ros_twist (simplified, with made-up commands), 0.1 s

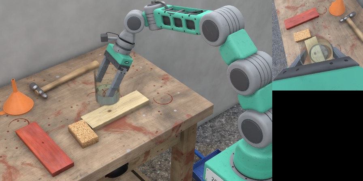R 246 -553 118, 48 -8 -87, -17 -99 0, 90. Camera 966 560 1085, -49 -63 -60, -79 62 -1

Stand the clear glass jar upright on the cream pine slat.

twist: {linear: {x: -0.041, y: 0.059, z: -0.004}, angular: {x: -0.02, y: -0.01, z: 0.41}}
gripper: {position: 0.080}
